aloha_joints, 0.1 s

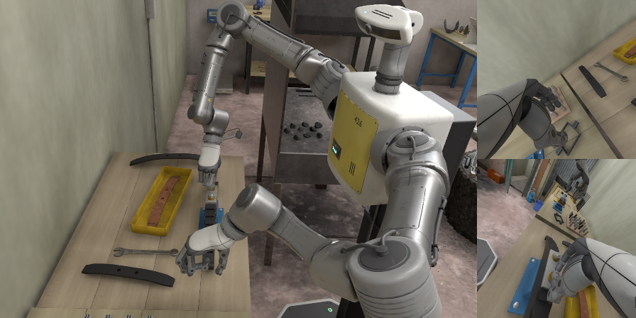R joints 107 65 -145 116 -145 -8 -131, 461 -257 148, 0 0 -100, 38 93 0, 6, tips 17 35 122, 18 67 123, 7 47 79, -11 43 71. L joints 73 72 -95 139 30 -63 92, 541 195 234, 0 0 -100, -98 18 0, 50, tips 13 -17 134, 26 -84 135, 7 -84 135, -11 -44 72. Torso joints 814. Base. Camera 623 850 939, -19 -83 -52, -98 19 5
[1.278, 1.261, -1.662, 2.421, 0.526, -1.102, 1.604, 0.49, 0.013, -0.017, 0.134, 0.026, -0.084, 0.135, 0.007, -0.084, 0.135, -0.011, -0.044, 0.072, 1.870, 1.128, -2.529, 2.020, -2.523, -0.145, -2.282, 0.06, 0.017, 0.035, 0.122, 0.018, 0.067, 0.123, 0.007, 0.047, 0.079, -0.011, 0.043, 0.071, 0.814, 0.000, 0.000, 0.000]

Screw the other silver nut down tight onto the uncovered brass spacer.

[1.278, 1.260, -1.662, 2.421, 0.527, -1.103, 1.604, 0.49, 0.013, -0.017, 0.134, 0.026, -0.084, 0.135, 0.007, -0.085, 0.135, -0.011, -0.044, 0.072, 1.804, 1.220, -2.424, 2.069, -2.443, 0.012, -2.281, 0.00, 0.018, 0.045, 0.118, 0.020, 0.056, 0.119, 0.007, 0.047, 0.076, -0.011, 0.043, 0.068, 0.814, 0.000, 0.000, 0.000]
